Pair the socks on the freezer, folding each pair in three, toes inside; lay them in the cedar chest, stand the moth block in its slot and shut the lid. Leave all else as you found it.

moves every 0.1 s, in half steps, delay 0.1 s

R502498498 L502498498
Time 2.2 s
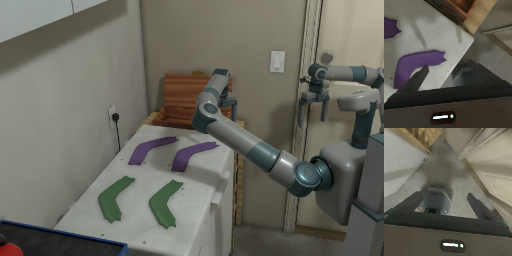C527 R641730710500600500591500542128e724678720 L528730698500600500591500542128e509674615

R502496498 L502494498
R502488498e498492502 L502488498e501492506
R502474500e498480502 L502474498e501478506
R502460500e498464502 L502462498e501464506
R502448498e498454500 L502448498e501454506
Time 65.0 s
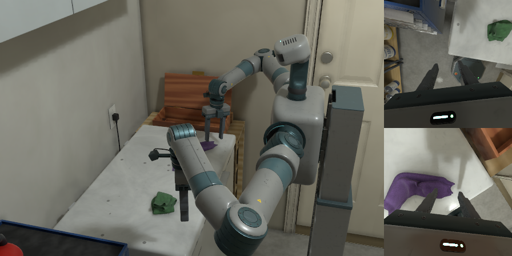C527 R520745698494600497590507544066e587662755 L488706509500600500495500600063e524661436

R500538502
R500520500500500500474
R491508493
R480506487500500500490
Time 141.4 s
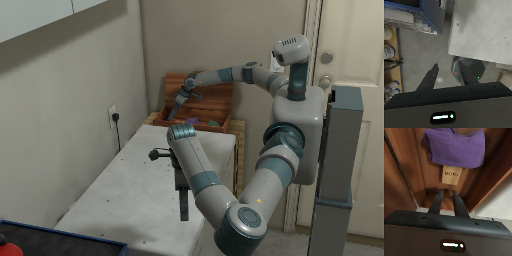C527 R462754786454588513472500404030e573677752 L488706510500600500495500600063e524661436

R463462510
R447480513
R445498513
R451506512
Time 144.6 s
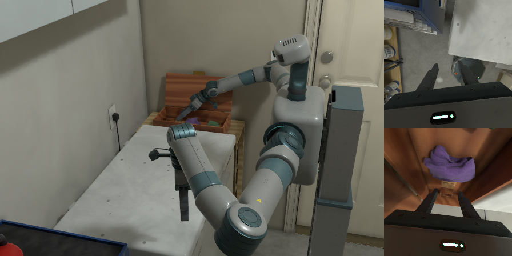C527 R475752782431570520472500404066e601677756 L489706510500600500495500600063e524661436

R506548501500502498500
R508544501
R506538499
R506526497
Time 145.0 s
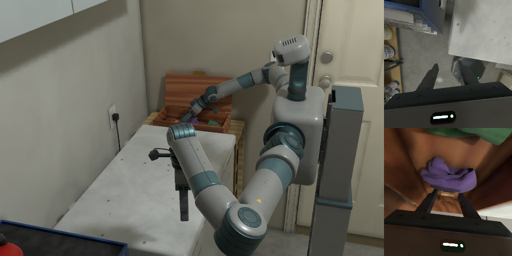C527 R475759782432571521471500404066e599679756 L488705510500600500495500600063e524661436

R504514497
hold
hold
hold
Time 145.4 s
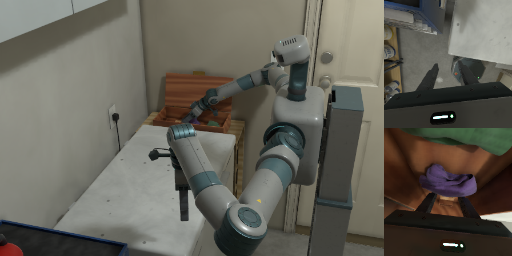C527 R476763782432571520471500404066e598680755 L488705510500600500495500600063e524661436

R502498500500500500490
R502498500500500500490
R502498500500500500490
R502498498500500500490
R502498498500500500490
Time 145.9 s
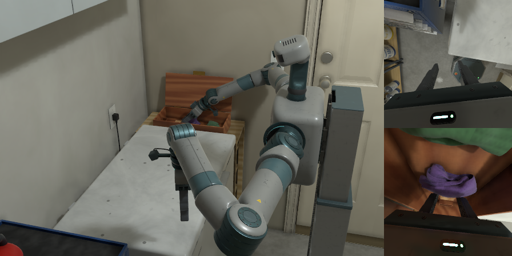C527 R476763782432571520471500404055e598680755 L488706510500600500495500600063e524661436

R502498498500500500490
R502498500500500500490
R502498500500500500490
R498490500
R492478501
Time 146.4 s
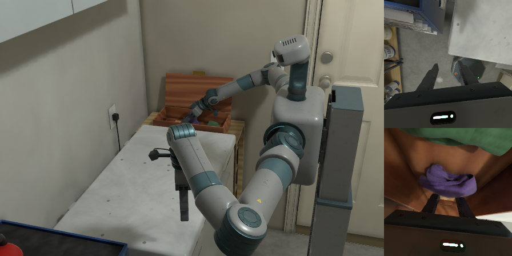C527 R476763782433571520471500404049e598680755 L488706510500600500495500600063e524661436

R484466503
R483458505
R485462505
R490472502
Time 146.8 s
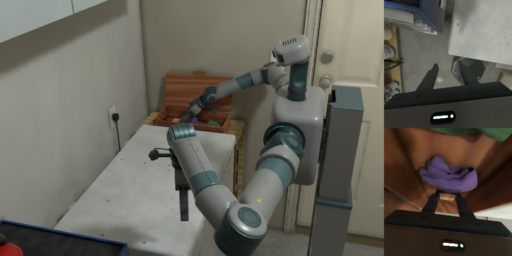C527 R474759782433571520471500404049e597679755 L488705510500600500495500600063e524661436

hold
hold
hold
hold
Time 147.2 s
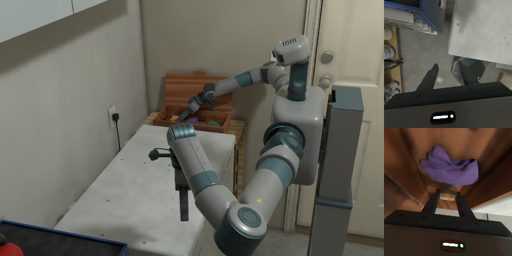C527 R473756783433571520471500404049e597678756 L488705510500600500495500600063e524661436

R498484500
R494470501
R490458502508492499500
R490458502515484495500
R488460502529470493500
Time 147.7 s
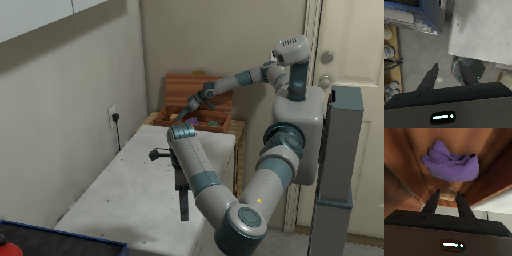C527 R472753783433571520472501404049e597678756 L488705510500600500495500600063e524661436

R487464504541456489500e484484501
R487472504554442485500e486482500
R487476504566432481500
R486484502573424478500
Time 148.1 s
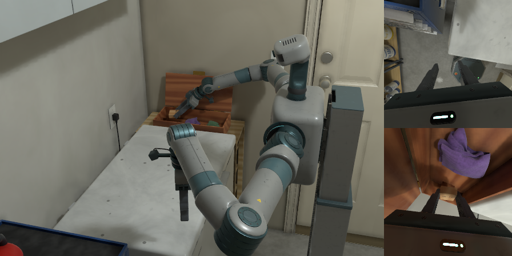C527 R469747784432571520494522403049e595675756 L488705510500600500495500600063e524661436

R486486502579418477500
R486492502581414477500
R486492502583414476500
R486496502583414476500
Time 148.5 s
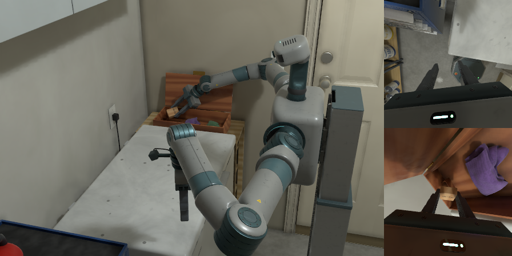C527 R467745784432571520538557427049e593674756 L488706510500600500495500600063e524661436

R487496504583414476500
R485496505583412476500e475488498
R483498505583412476500
R481498505583412476500
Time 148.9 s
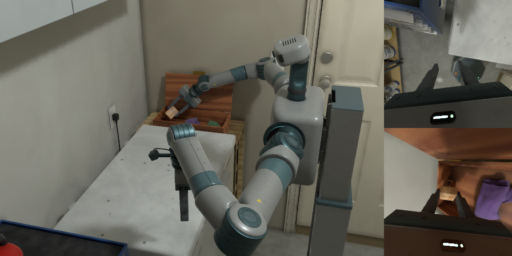C527 R464745785432571520570570486049e590673756 L488705510500600500495500600063e524661436

R479498506583414476500
R479498506581416477500
R475500506578420479500
R475502508572426480500
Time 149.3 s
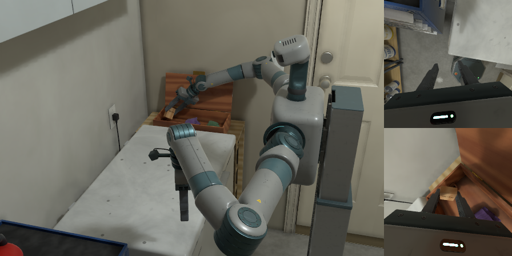C527 R461745786432571520569552551049e586671755 L488706510500600500495500600063e524661436

R473504508566432481500
R471504507556442485500
R469506507547452488500
R473510506535464490500
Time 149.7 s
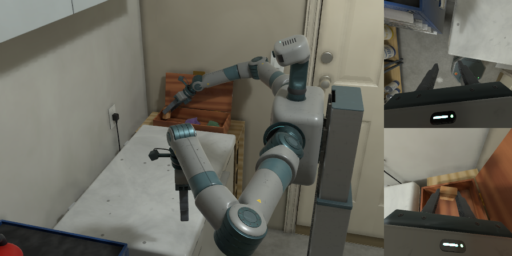C527 R457746787432571520548522585049e580672754 L488706510500600500495500600063e524661436

R479510506525474494500e464500492
R487510504e475504494
R492506501508494499500e483500495
hold
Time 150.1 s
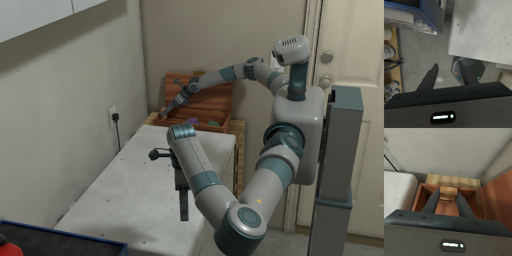C527 R452748788432571519529502596049e575672753 L488706510500600500495500600063e524661436

R500500500
hold
hold
R502498498500498500500
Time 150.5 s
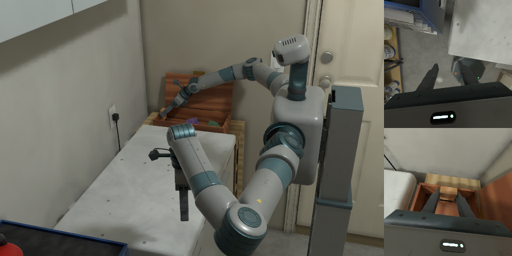C527 R451749789432571520529500596049e574672753 L488706510500600500495500600063e524661436

hold
hold
hold
hold
R502500500
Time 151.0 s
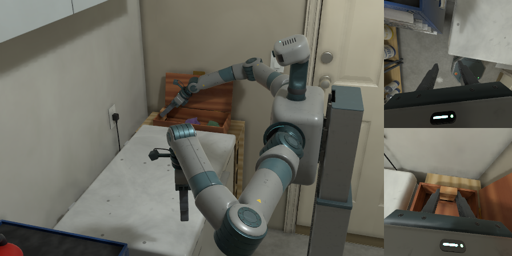C527 R451749789432571519528500596049e574672753 L488706510500600500495500600063e524661436

R502506500
R502510498
R502510498
hold
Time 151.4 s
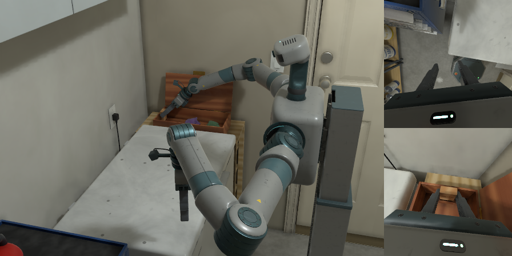C527 R451751789432571519528500596049e574673753 L488706510500600500495500600063e524661436

R502502500
R502500500
hold
hold
hold
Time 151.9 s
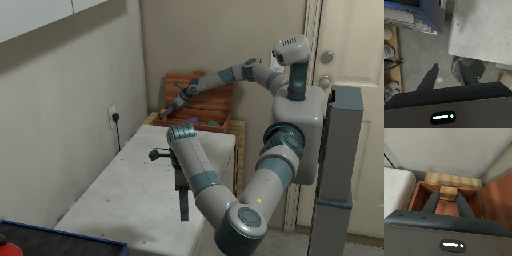C527 R451751789432571519528500596049e574674752 L488706510500600500495500600063e524661436

R502506498
R502516498
R502522498
R502524500
R502520500
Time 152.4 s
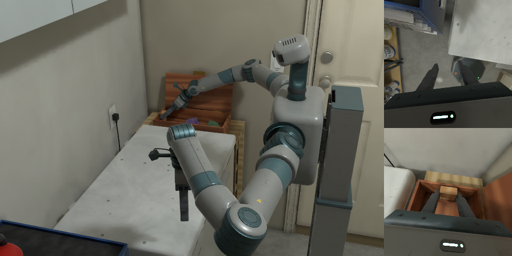C527 R451753789432571519528500596049e573675752 L488706510500600500495500600063e524661436

R504516499
R504510497
hold
hold
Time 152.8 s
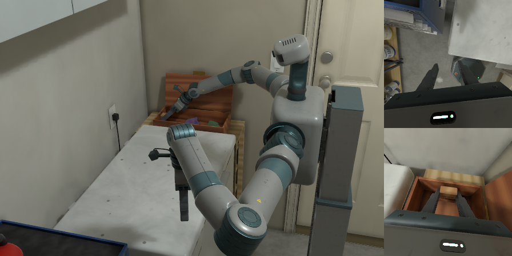C527 R451757789432571519528500596049e572676752 L488706510500600500495500600063e524661436

hold
R502500500500500500523
hold
hold
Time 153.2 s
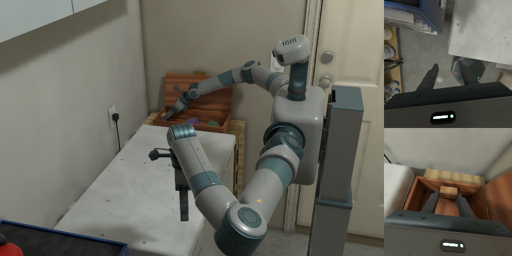C527 R451757789432571520528500596050e572676752 L488706510500600500495500600063e524661436

hold
R515480493500500500507
R542452487
R568424483500504498505
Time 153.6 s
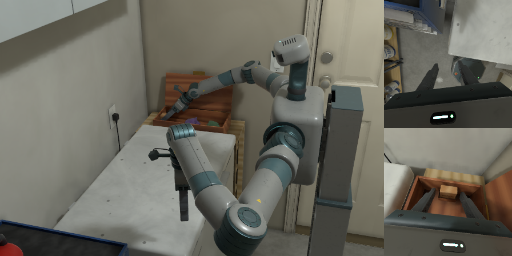C527 R452757789432571519528500596079e573676752 L488706510500600500495500600063e524661436

R582408481499512496500
R585398486494530491500
R582390495491554481500
R578380506486576476504
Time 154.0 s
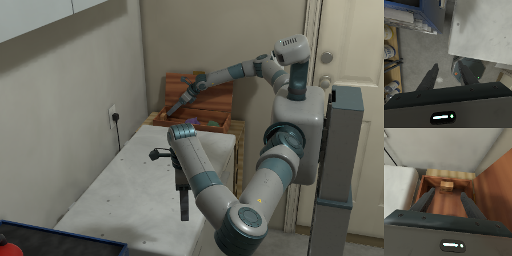C527 R465742786437573525537500593084e587669755 L489705510500600500495500600063e524661436

R575376512481588473500e473438494
R575376512477596473500
R574376508473596474500
R576378504470598479500
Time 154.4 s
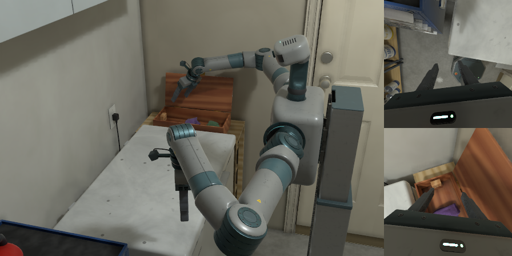C527 R477723788463584540576502565088e587661755 L488706510500600500495500600063e524661436

R575378500467598481500
R573376502466598487503
R573376510466598491500
R572386531471588495500
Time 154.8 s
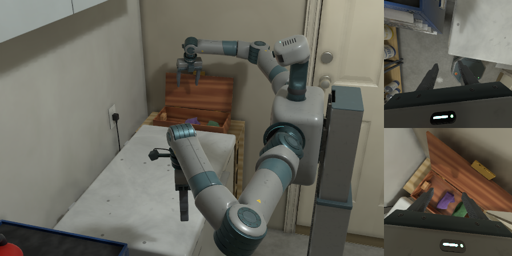C527 R488704789493593536599502516091e578651752 L488706510500600500495500600063e524661436

R570406559481574497500
R563434587492554499500
R553464603502532498500
R540484595508516497500
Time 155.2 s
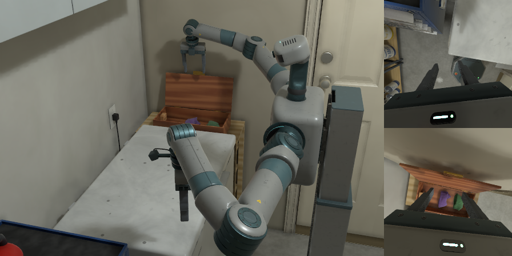C527 R499690799506597525597500477091e572644750 L488706509500600500495500600063e524661436

R525494565
R512496535
hold
hold
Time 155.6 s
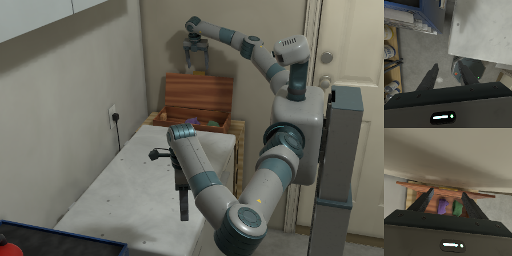C527 R503689809508596527596500472091e569643748 L488705510500600500495500600063e524661436

R502498500
hold
hold
R505516503
R506536509
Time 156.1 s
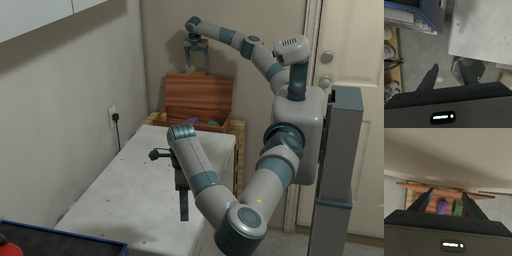C527 R503689810508596528596500472091e569643748 L488705510500600500495500600063e524661436

R507550515
R507554515500502500496
R506538511
R505520505500500502496
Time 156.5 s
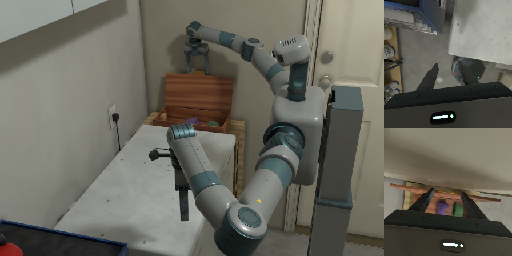C527 R504696812509596528596499472087e570647749 L488705510500600500495500600063e524661436

hold
R502498498500500502496
R502496498500500500500
R502498498500500500496
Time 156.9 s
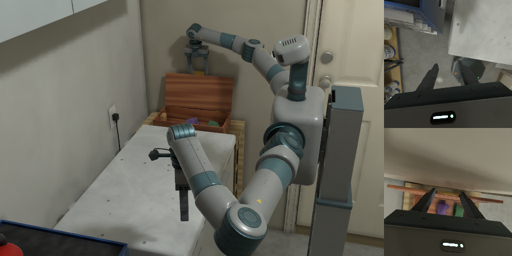C527 R504698812508596528596500472080e570648750 L489705510500600500495500600063e524661436

hold
R502498500500500500496
hold
R502498498500500500496
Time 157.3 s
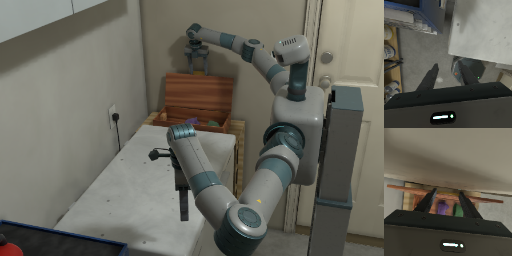C527 R504698812508596528596500472072e570648750 L488706510500600500495500600063e524661436

R502498498
R502498498500500500496
hold
R501498492
R492494463504500499500e509492503
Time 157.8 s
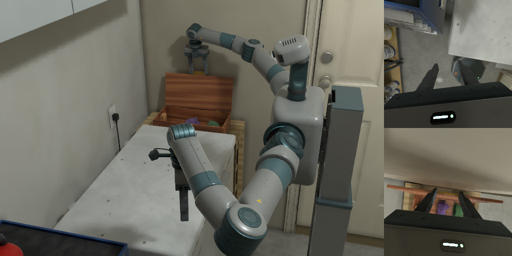C527 R504698812508596528596500472070e570648750 L488705510500600500495500600063e524661436

R482490428506500499500e517488503
R474492401508500499500
R472498389508500499500
R469508387508500497500
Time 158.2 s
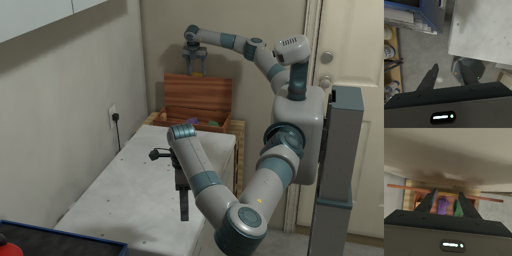C527 R501697802509594532596500472070e573647750 L489706510500600500495500600063e524661436

R469516387508500499500
R472528389508500499500
R472538391508498497500
R473548395508500499500
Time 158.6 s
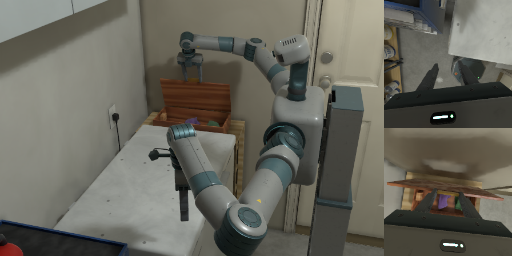C527 R496700784511592538596500472070e573647750 L488706510500600500495500600063e524661436

R475556399510500498500
R476566405510500498500
R477574410510500496500e455514487
R481582418508500497500
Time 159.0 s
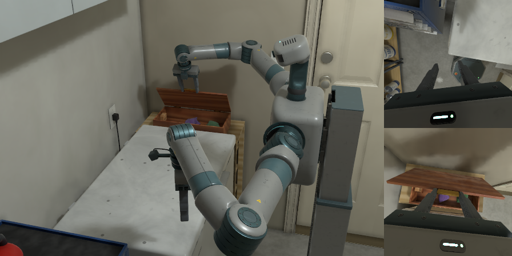C527 R491709768512589543596500472070e568649749 L488706509500600500495500600063e524661436

R484588426508500497500
R485594436508500499500
R489598443508500499500
R490604453508500499500
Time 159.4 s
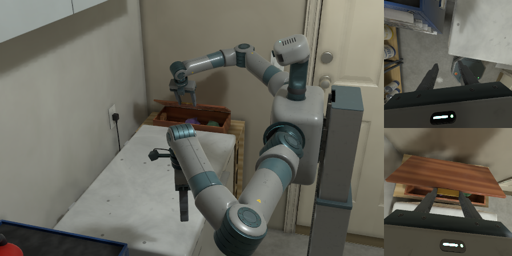C527 R487724756514586548596500472070e560653747 L488706509500600500495500600063e524661436

R494606462508500497500
R495594472508500499500
R499580482506500499500
R500562490504500499500
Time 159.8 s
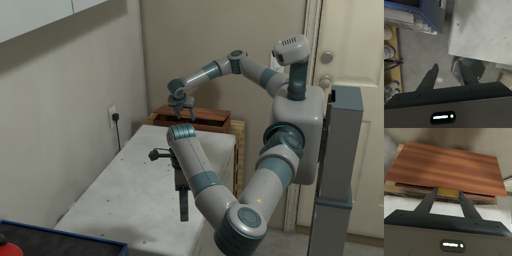C527 R486740750515584553596500472070e553660745 L488706509500600500495500600063e524661436

R503550493504500499500
R503532495
hold
hold
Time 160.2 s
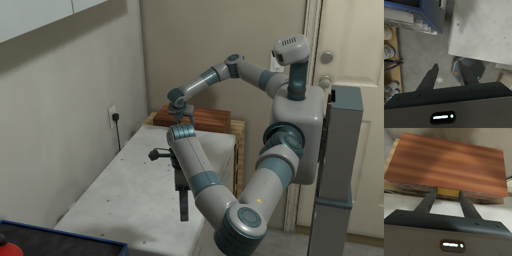C527 R486748749516582555596500472070e550665743 L488706510500600500495500600063e524661436

hold
hold
R502502498498500500522
hold
hold
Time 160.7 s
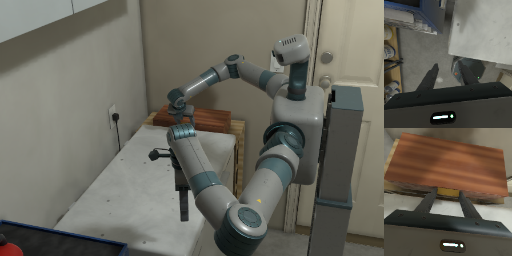C527 R486749749516582555596500472071e549665743 L488706509500600500495500600063e524661436

R502498502
R499480492e489486494
R493450471
R488420451
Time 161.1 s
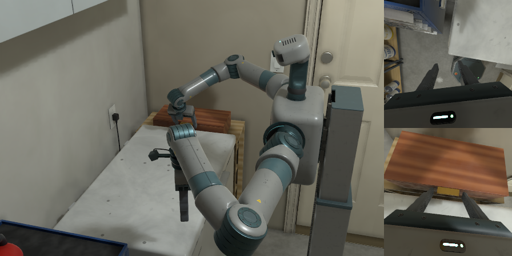C527 R486749749516583554596500472092e549665743 L488706509500600500495500600063e524661436

R486402441
R487394443
R488390449e473428474
R488388451e475416470
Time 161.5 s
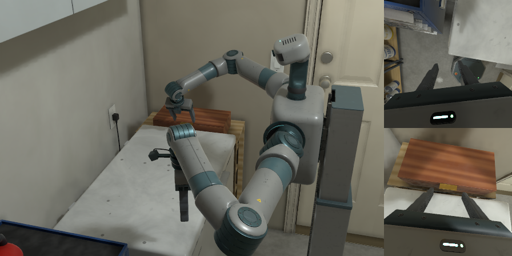C527 R483735741515583554596500472092e547658741 L488706509500600500495500600063e524660435

R490388453e476402463
R492406461e480420467
R496440476
hold
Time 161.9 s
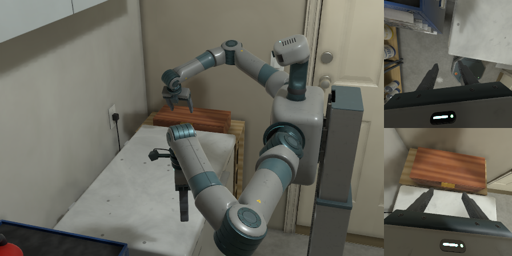C527 R481717733515583554596501472092e544643736 L488706509500600500495500600063e524661436

R502492500
hold
hold
hold
